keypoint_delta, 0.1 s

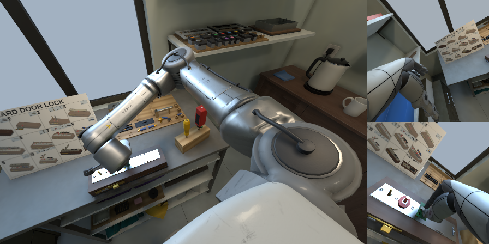R -251 564 313, -1 100 2, -37 -2 93, 0, tips 17 41 134, 17 60 135, 7 49 67, -11 47 60. L -618 196 -129, 0 100 0, 63 0 -78, 104, tips 9 10 133, 25 -112 135, 7 -113 135, -11 -113 131. Base. Head -39 46. Camera 662, 0 72 70, 100 0 0

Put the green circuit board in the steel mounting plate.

R499506501502499498502499498t500514495i502486494m500500500r500500500 L500500500500500500500500500 B500500500
